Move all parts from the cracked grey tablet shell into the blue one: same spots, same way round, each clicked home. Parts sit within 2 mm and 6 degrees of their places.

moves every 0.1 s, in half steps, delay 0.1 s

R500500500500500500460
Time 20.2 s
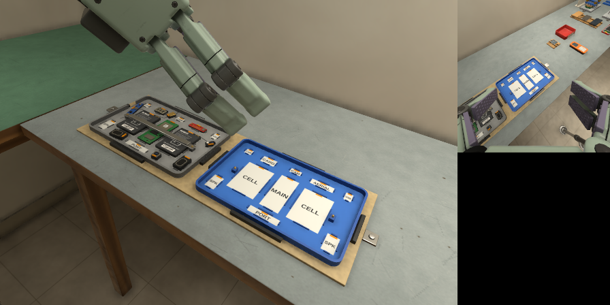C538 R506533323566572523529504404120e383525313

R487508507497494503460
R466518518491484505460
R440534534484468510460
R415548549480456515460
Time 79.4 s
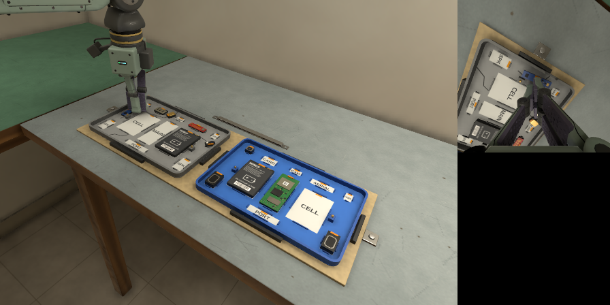C538 R454590403500600500505500600000e400523331

R501500496
R499490498
R500482500
R500484500
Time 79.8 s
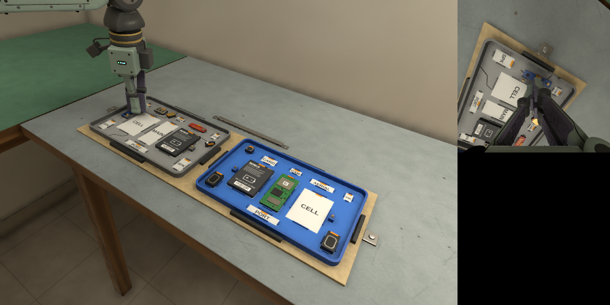C538 R454588402500600500505500600000e399523331

R500494500
hold
hold
R498496501500514500540
R494492500500530500540e496510501
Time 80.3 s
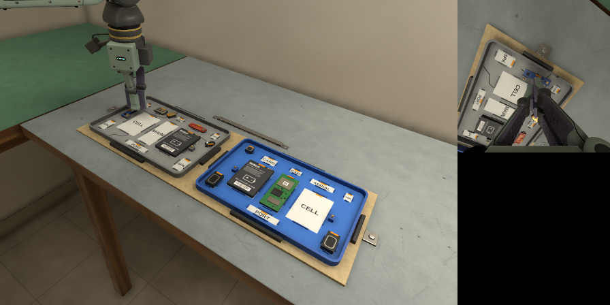C538 R454587402500600500505500600000e399522330

R488492502500550500540
R486494503500560500540
R488500502500554500540
R492502501500542500540
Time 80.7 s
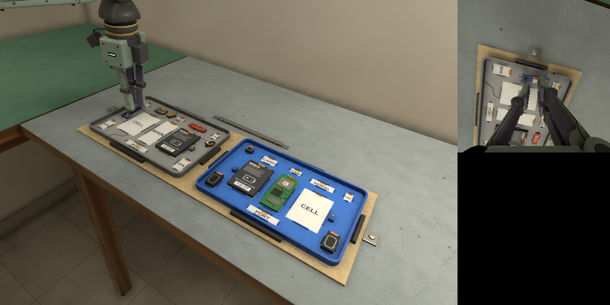C538 R452585403500600500537500593018e398524330

R496502499500522500534
hold
hold
hold
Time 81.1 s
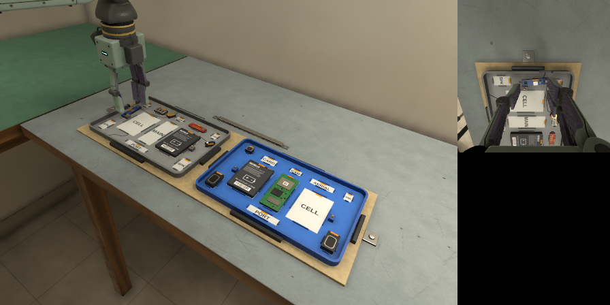C538 R451586403500600500554500584054e397525330

R500498500498518501465
R500498500496540501500
R500496500494566502500
R497496499492582503500
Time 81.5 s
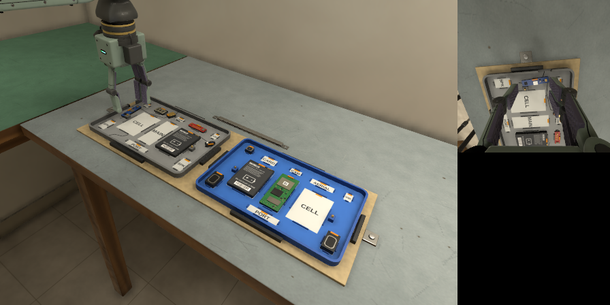C538 R451585403500600499565501576054e398526331

R497496499492590501500
R497496499491590499500
R497496499490592497500
R497496499488592496500
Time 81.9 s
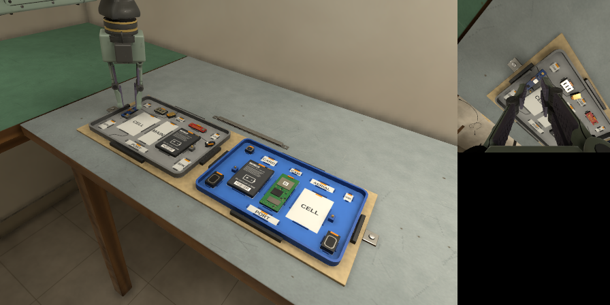C538 R450585402497600494597504523026e399528333

R497498499488592496500
R498498501488592496500
R500498500487592494500e517494511
R499498498487590492500
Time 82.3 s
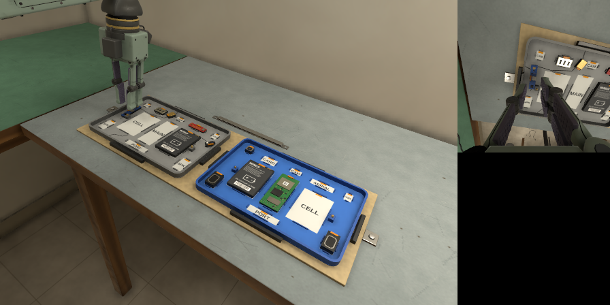C538 R450584402494599488590500456026e402531336

R497496499486590490500e514496510
R497498499485588488500e515484507
R497498499485590488500
R496498499485590486500e513496508
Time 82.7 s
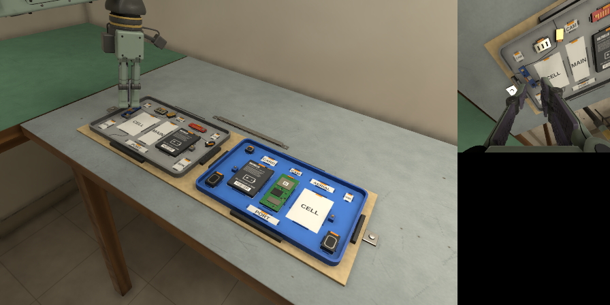C538 R449583402491598482543488411026e405528337

R497500499482590485500e518490509
R497500499482586485500
R498500501487572488500
R500502500490550491500e508496504
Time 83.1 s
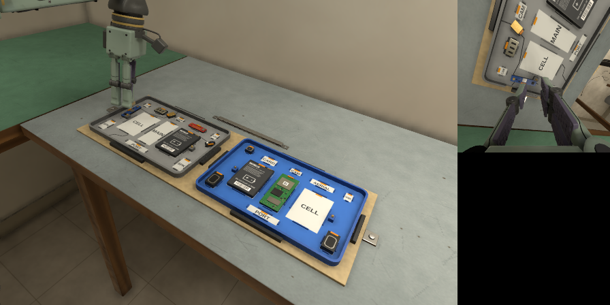C538 R449583402488597477478475406026e408527339

R500500500494528496500
hold
hold
hold
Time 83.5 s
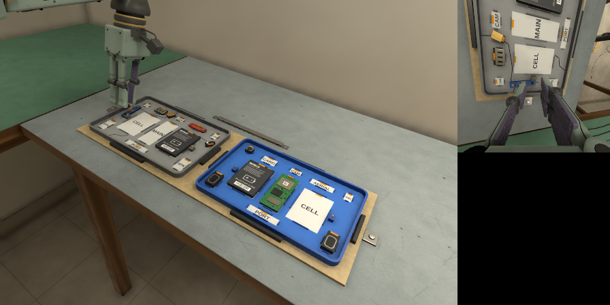C538 R449583402487596476456472415026e409527340

R500510500
R500520500
R498524501
R498520501
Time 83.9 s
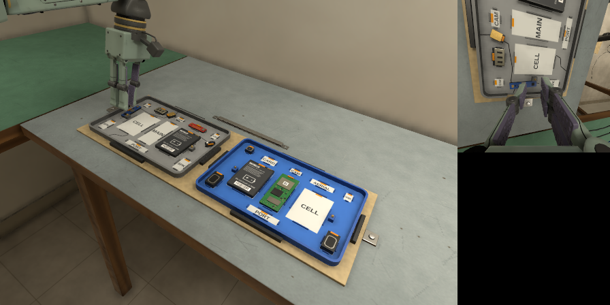C538 R449585402487596476456472415026e409528340

R497512497
R494506494
R491504493
R491504493
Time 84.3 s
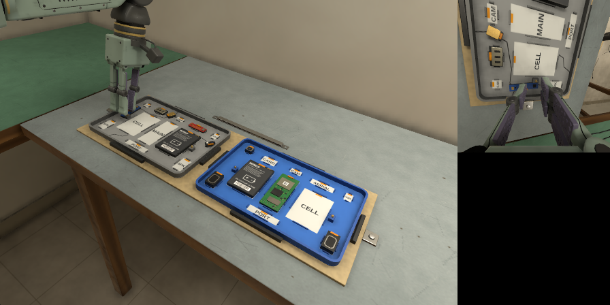C538 R448588401487596476456473415026e408529340

hold
R495502498
R497492499
R497484499
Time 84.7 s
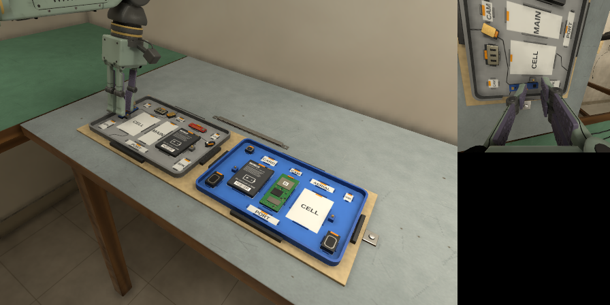C538 R447588400487596476456473415026e407528339

R500484500
hold
hold
hold
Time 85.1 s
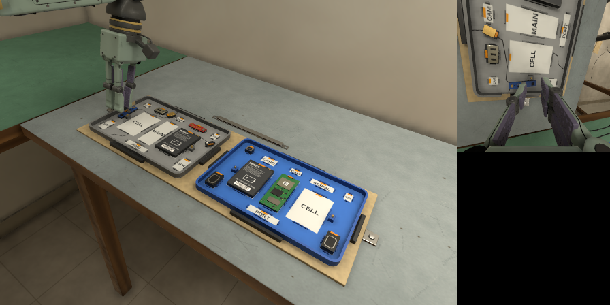C538 R447585400487596476456472415026e407528339

R506498504514500491537
R512496509526500484500
R512498509534500482500
R513504508533500484500
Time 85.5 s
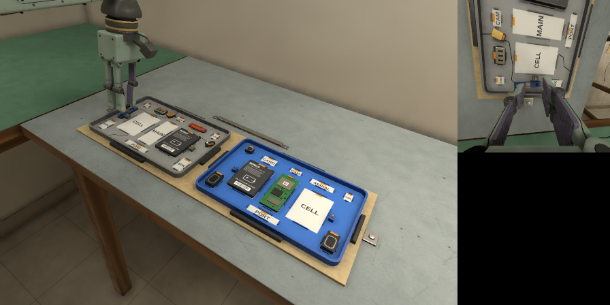C538 R448585402494599488454486412036e403527335

R508504506519500489500
hold
hold
R500502500500500500500
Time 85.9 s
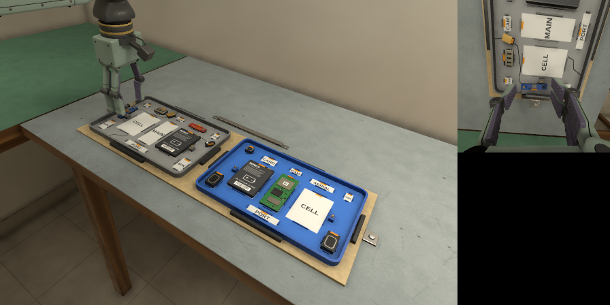C538 R450585403500600500454500411063e396528330

hold
R499508498
R499516498500502500500
R499522498
R500520500
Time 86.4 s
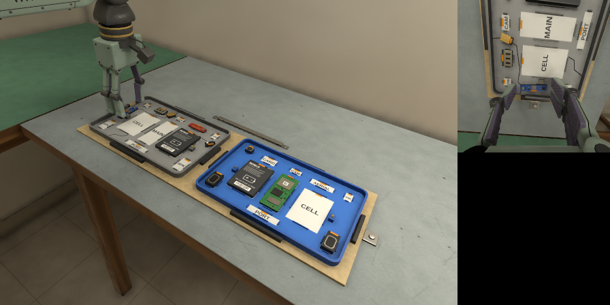C538 R450587402500600500453500412063e396529330

R500512500
hold
hold
hold
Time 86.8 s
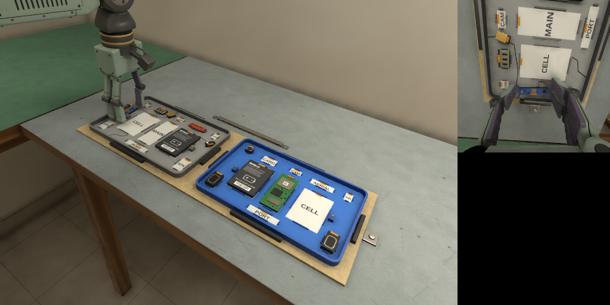C538 R449590402500600500453500412063e395530330

R500500500500500500481
hold
hold
hold
hold
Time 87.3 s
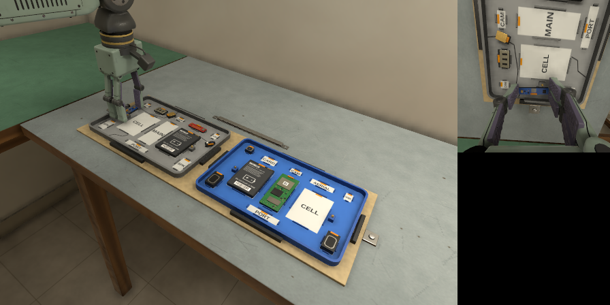C538 R449590402500600500453500412055e395530330

hold
hold
hold
R500490500
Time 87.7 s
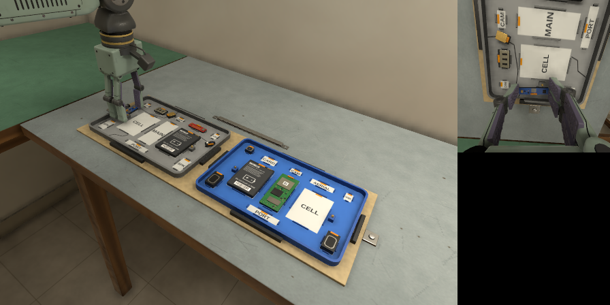C538 R449590402500600500453500412055e395530330

R500472500
R503466497500504500500
R509474490500510500500
R519488476500522500500
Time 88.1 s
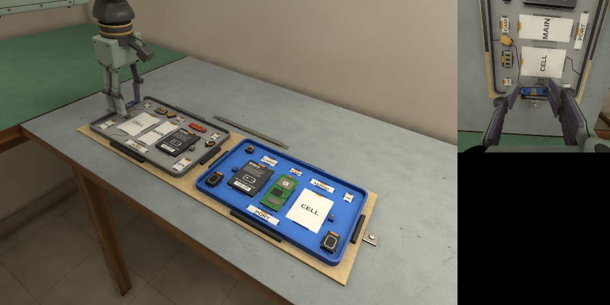C538 R450585402500600500451500413055e395528330

R532496459500536500500e495492491
R537504455500542500500e493498492
R532512463500534500500e494504496
R519514476497522499500
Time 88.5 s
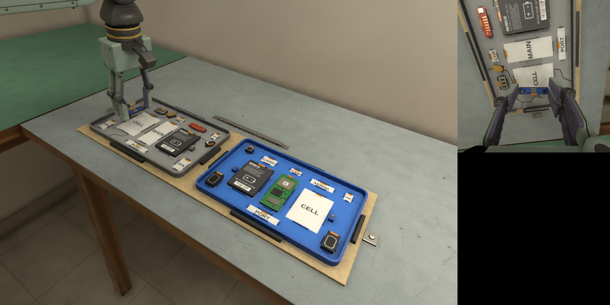C538 R457584394500600501431500428055e394527328

hold
hold
R500500500500500500500
hold
R500504500
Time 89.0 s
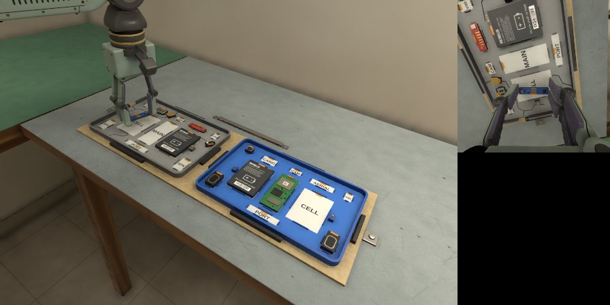C538 R458586392500600500426500433055e394528328

R500508500
R500514500
R500516500
R500516500
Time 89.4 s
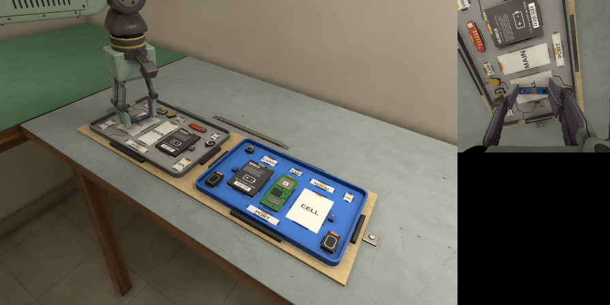C538 R458588392500600500426500433055e394529328

R500512500
R500506500
hold
R500502500
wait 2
R500502500500500500510
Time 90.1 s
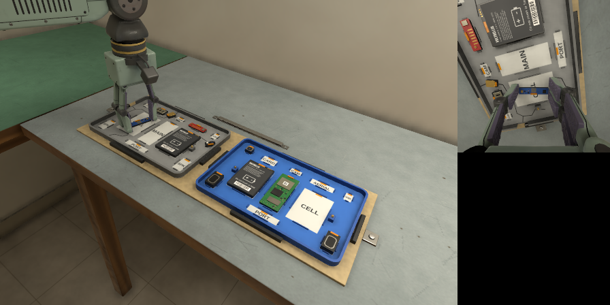C538 R458590392500600500426500433055e394530328

R500502500500500500504
hold
hold
R500490500
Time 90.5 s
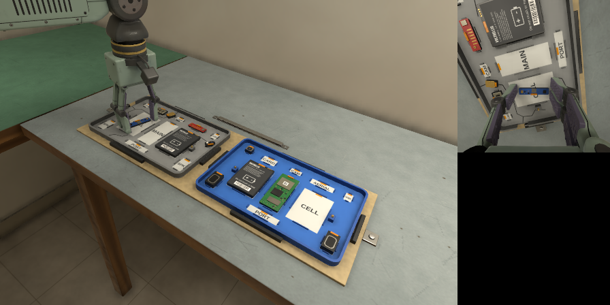C538 R458590392500600500426500433059e394530328

R500472500
R500468500500494500500
R498482501500482500500
R499494503500460500500
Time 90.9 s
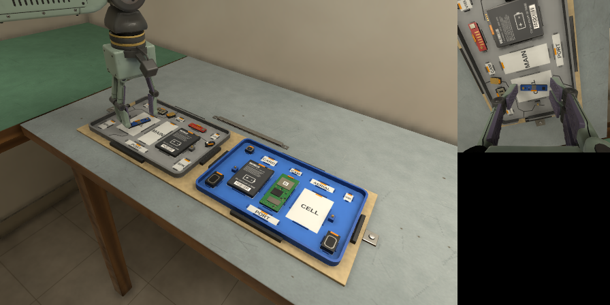C538 R458586391500600500427500431059e394528328

R499496503500430500500
R499496503500410500500
R497498503500404500500
R497498503500402500500
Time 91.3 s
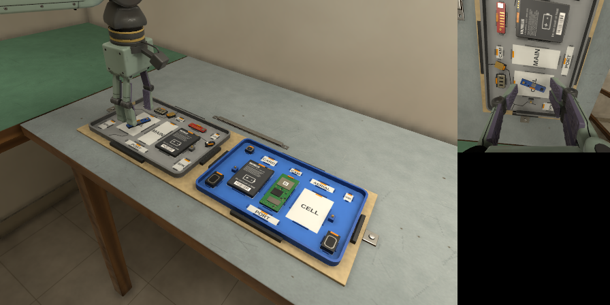C538 R458585392500600500465500406059e395524327

R497498503500402500500e503486497
R499498503500402500500e501502502
R499498503500406500500
R498498501500404500500e501490496
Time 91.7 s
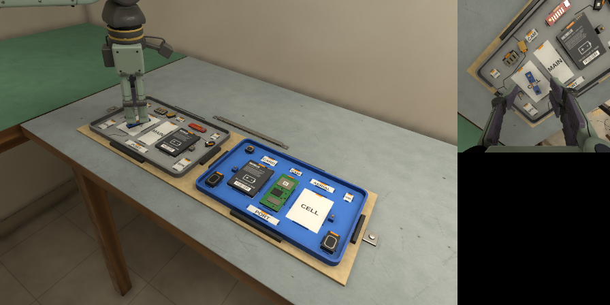C538 R457584393500600500543500410059e396522327

R496498501500402500500e498506501
R497500503500404500500
R497500503500402500500e501492497
R499498503501402502500e502494499
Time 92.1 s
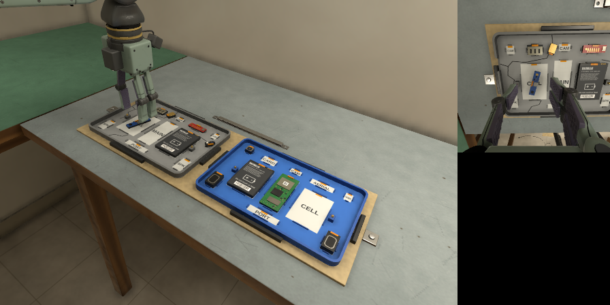C538 R457584393500600500588500452059e395522327

R499500503500402500500e499510504
R499502503500404500500
R497502503500404500500e501490496
R498500501500416500500e496508499
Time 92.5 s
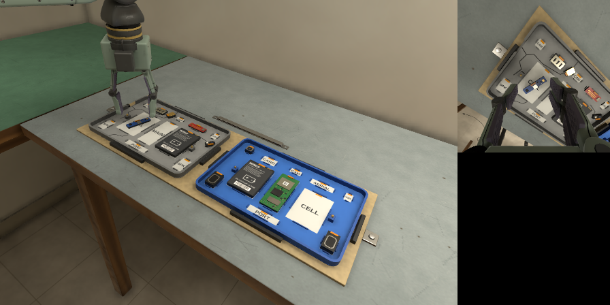C538 R456584394500600500598500522059e396521327

R498502501500432500500e495518504
R499504503500456500500
R500500500500480500500
R500500500
